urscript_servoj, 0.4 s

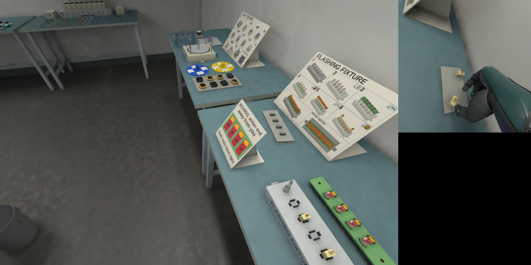R joints 70 71 -79 59 103 -45 -25, 587 -552 74, -1 0 -100, 100 9 -1, 19, tips 15 23 124, 15 71 125, 6 43 74, -10 40 66, -21 40 59. Torso joints 672. Base. Camera 126 29 596, 63 31 -71, 44 -90 -1
servoj([1.2174, 1.2459, -1.3816, 1.0291, 1.8061, -0.7862, -0.4374])
rq_move(204)
set_thumb([0.015, 0.023, 0.124])
set_index([0.015, 0.071, 0.125])
set_middle([0.006, 0.043, 0.074])
set_ring([-0.010, 0.040, 0.066])
set_little([-0.021, 0.040, 0.059])
set_torso([0.672])
set_base([0.000, 0.000, 0.0000])

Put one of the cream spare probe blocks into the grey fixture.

servoj([1.1951, 1.2451, -1.3811, 1.0318, 1.8125, -0.7627, -0.4416])
set_middle([0.006, 0.044, 0.074])
set_base([0.000, 0.000, -0.0001])
